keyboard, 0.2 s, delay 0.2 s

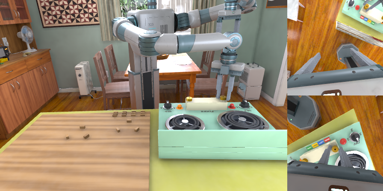R 359 387 823, -1 100 -1, 79 1 -61, 35. L 477 178 1144, 0 100 0, -88 0 -47, 128. Base. Camera 507, -2 40 92, 100 5 0

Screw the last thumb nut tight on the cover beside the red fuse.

R> q24
